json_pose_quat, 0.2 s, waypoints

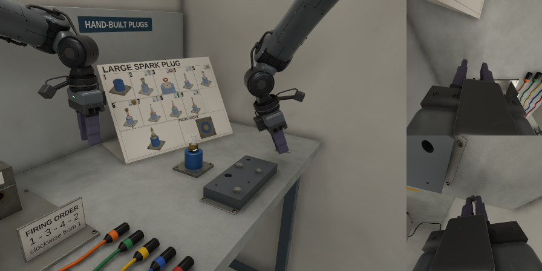R 426 -479 51, -3 -40 -92, 99 -12 2, 11. L 441 40 112, 0 0 -100, -85 -52 0, 33. Base. Camera -300 -93 387, 91 -19 -36, -20 -98 1
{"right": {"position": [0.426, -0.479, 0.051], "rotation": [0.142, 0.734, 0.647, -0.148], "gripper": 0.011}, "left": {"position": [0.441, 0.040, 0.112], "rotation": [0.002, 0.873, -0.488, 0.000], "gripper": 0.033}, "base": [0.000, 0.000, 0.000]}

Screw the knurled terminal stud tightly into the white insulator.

{"right": {"position": [0.427, -0.453, 0.060], "rotation": [0.093, 0.751, 0.648, -0.088], "gripper": 0.008}}
